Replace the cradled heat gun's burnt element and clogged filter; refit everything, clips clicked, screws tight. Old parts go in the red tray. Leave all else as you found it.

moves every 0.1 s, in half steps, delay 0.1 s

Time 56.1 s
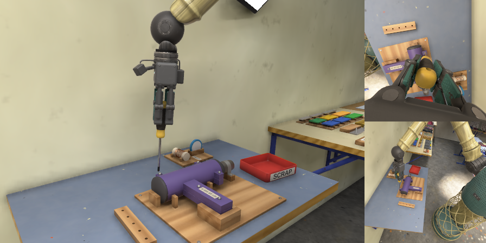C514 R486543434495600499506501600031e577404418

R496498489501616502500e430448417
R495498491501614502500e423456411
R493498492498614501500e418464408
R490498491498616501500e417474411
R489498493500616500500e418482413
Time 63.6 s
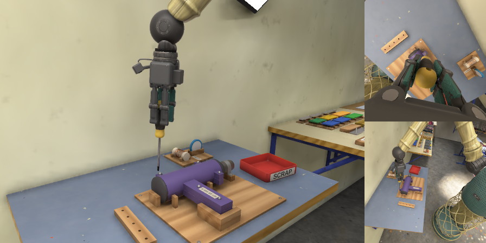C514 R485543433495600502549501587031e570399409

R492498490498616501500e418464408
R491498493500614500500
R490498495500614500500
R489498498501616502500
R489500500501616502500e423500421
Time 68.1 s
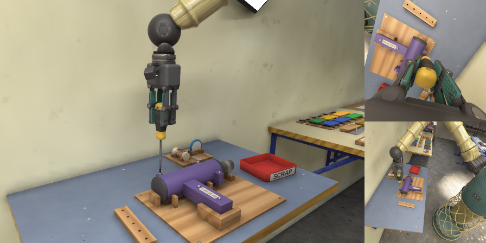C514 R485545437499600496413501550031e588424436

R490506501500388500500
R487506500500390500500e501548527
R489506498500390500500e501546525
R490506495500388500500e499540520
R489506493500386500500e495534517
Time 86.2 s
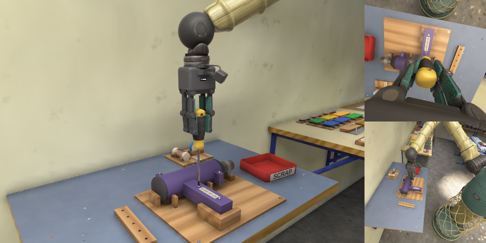C514 R508545419506600495427501432031e610433443

hold
hold
hold
R501494497501500502500
R505486496503508503500
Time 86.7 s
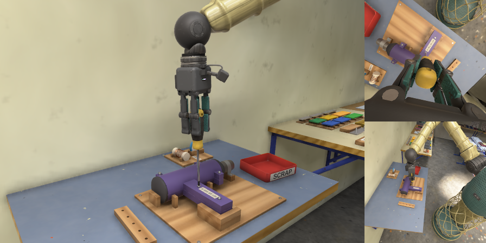C514 R508545419506600496442501419031e610434443

R506484498503550503500
R509490501501592502500e509472484
R509496501500610500500e507470483
R510500503500610500500e503464480
R509498501500610500500e499456473
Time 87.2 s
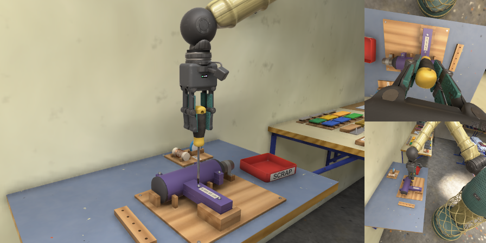C514 R510543419502600496404501471031e613427439

R509498497498610501500e495450468
R509496495500610500500e489444464
R509496495500610500500
R508498493498610501500
R507498489498610501500e462428441
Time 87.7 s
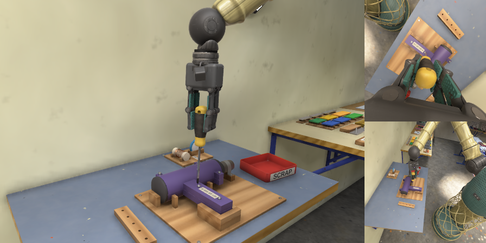C514 R512543419497600496425501567031e609411428

R505498490500612500500e450426431
R502498489500614500500e436424421
R500498487498616501500
R498496488498616501500
R496496489498616501500
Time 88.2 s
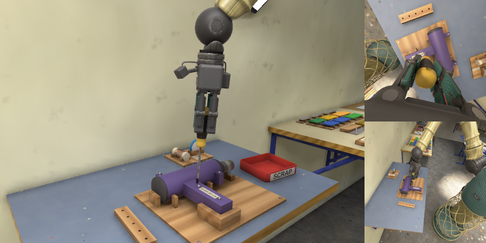C514 R513543416494600500522501598031e591391406

R492498490500614500500e407452406
R490500491500614500500
R491498493498616501500
R492498496498616501500
R489498498500614500500e424490423
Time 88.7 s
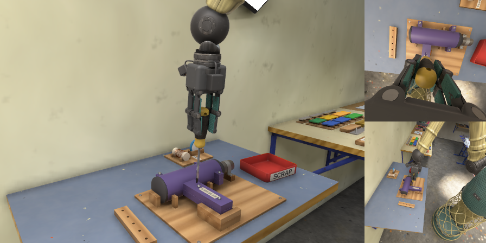C514 R511543414497600504596501527031e567382382

R489500500500614500500
R488498502501614502500
R491498505499616503500
R492498507499616503500
R494498508500614500500e435516445
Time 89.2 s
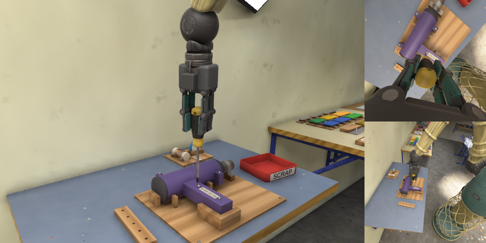C514 R509543415502600504569501428031e548383364

R495498510500614500500e436520446
R499500509500614500500e437524448
R500498511501616502500e437528448
R501498508501602502500
R503500508500582500500
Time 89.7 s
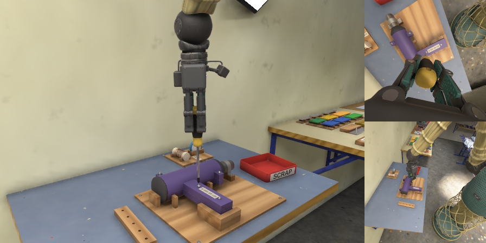C514 R508543418505600500470501405031e532389350

R503502503500552500500
R502506499500522500500
R500508500
R500510500
R499508498
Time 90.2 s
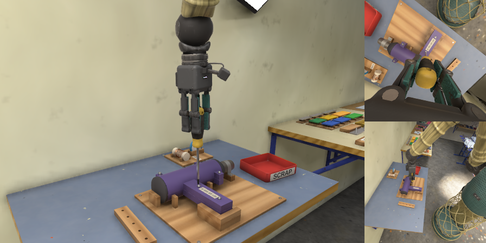C514 R508544418504600498442501419031e527392348

hold
hold
hold
R500502500
R502496499
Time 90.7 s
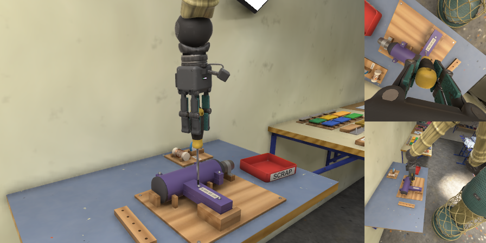C514 R508544418505600499442502419031e527392348

hold
hold
R501504497
R502508499
R500506500
